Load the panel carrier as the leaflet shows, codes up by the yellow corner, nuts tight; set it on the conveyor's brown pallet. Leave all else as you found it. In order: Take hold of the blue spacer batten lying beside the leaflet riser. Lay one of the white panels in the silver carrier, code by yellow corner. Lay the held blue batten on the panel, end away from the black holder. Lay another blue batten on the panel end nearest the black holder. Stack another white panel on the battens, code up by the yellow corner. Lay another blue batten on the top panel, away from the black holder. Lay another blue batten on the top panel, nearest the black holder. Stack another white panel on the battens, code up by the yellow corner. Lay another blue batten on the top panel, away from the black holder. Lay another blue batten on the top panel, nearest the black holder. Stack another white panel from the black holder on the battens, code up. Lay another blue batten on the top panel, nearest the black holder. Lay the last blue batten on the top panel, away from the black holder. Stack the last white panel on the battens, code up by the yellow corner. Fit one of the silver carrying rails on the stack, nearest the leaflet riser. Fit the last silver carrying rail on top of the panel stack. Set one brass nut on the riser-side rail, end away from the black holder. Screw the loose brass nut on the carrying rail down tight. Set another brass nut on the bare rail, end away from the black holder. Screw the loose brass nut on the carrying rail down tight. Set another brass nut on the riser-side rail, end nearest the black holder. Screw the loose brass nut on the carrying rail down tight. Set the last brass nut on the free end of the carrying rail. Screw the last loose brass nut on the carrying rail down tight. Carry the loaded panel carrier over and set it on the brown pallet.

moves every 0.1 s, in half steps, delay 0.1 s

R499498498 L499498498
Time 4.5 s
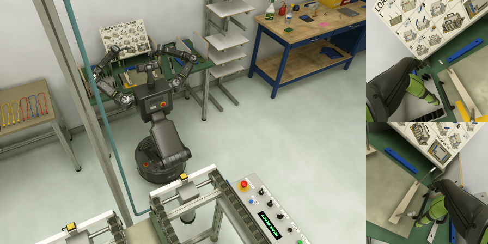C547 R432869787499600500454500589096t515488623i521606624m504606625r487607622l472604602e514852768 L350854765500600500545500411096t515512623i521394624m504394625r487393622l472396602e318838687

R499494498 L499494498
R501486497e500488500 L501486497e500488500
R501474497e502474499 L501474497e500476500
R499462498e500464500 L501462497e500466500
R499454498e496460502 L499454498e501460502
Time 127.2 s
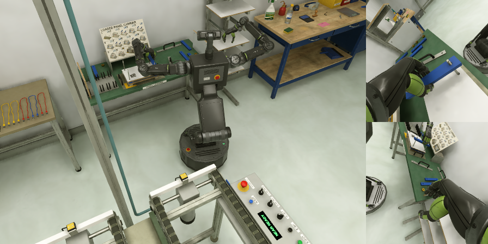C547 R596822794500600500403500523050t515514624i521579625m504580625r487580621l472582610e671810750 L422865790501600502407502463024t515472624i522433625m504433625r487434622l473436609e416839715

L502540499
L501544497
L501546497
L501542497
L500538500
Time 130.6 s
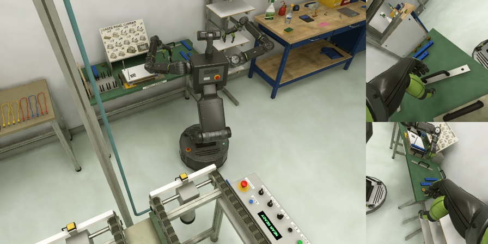C547 R596822794500600500403500524050t515514624i521579625m504580625r487580621l472582610e671810750 L463870815500600500408500461051t515486624i521420625m504420625r487420622l472418610e428847739

L590504550502498499500
L590512550
L589520548500498500500
L588522546
L591522547
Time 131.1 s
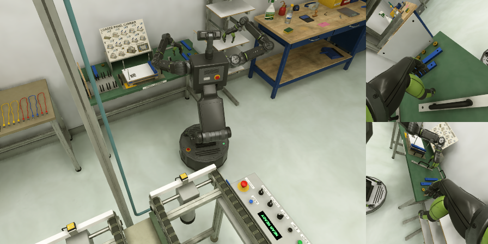C547 R597822794500600500403500524050t515514624i521579625m504580625r487580621l472582610e671810749 L488874829500600500408500460051t515486624i521420625m504420625r487420622l472418610e442848754

L591522547
L588522546502498499500
L586522545
L583524544500498500500
L572528538
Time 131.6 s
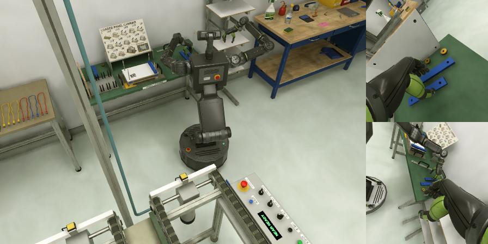C547 R597822794500600500403500524050t515514624i521579625m504580625r487580621l472582610e671810749 L513881842500600499409500459051t515486624i521420625m504420625r487420622l472418610e462848767

L550532527
L527526513
L508512503
hold
hold
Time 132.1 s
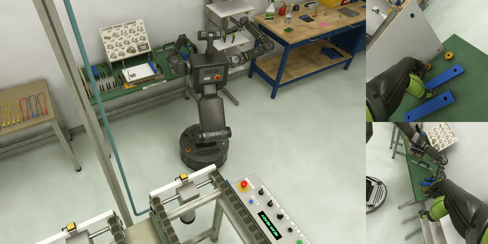C547 R596822794500600500403500523050t515514624i521579625m504580625r487580621l472582610e671810750 L520886846500600499409500459051t515486624i521420625m504420625r487420622l472418610e470848770

hold
hold
hold
hold
L497496497
hold
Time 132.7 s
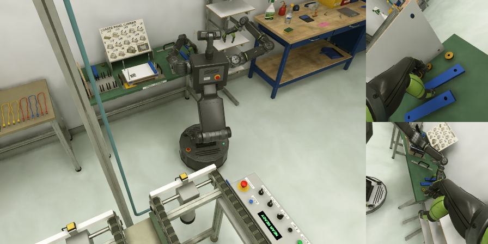C547 R597822794500600500403500524050t515514624i521579625m504580625r487580621l472582610e671810750 L520886846500600500409500459051t515486624i521420625m504420625r487420622l472418610e470848770

hold
hold
L498526496t500496500i500502500m500501500r500504500l500504500
L498552494t501481497i500510499m500505499
L499558492t500493500i500504500m500502500
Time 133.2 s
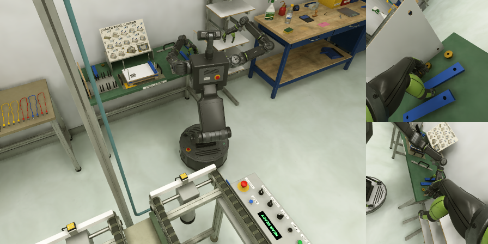C547 R597822794500600500403500524050t515514624i521579625m504580625r487580621l472582610e671810750 L520892846500600500409500459043t515480624i521424625m504422625r487423622l472421610e471851769

L498544496t502479495i500512498m500508499e505514496
L498526496t500508501i500498500m500501500e502504499
hold
L498500496t499513502i500495501m500498501
Lt499505501i500498501
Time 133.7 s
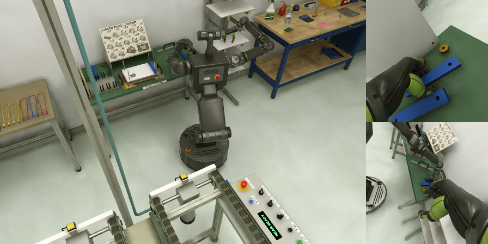C547 R597822794500600500403500524050t515514624i521579625m504580625r487580621l472582610e671810750 L520898845500600500409500459041t515481624i521425625m504425625r487424622l472422610e471853768

Lt500494500i500505500m500505500r500506500l500505500
Lt500497500i500503500m500503500l500506500
Lt501481496i500509498m500505499r500506500l500506500
Lt503466488i499517495m500509497r500504500l500505500
Lt505457480i499523493m500512496r500503500
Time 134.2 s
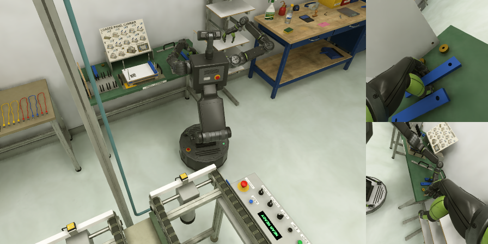C547 R597822794500600500403500524050t515514624i521579625m504580625r487580621l472582610e671810750 L520899845500600500409500459025t515470623i521430624m504430624r487430622l472429610e471853768

Lt504464483i499522493r501507498
Lt504464483i500524492m500512496r501508498l500502500
Li500525492
hold
L498494496
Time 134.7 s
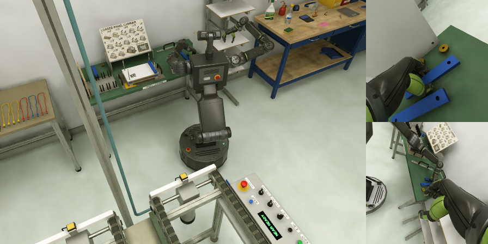C547 R597822794500600500403500523050t515514624i521579625m504580625r487580621l472582610e671810750 L520899845500600500409500459023t517470623i521431625m504431624r488432622l472432610e471853768

L494470496501496502500
L484446493501492502500t502465483i499522492m501510497
L468432485500484500500t502466484i499522493
L450430477499476498500t501467485i499521493m501509497
L434428471499468498500t501468485
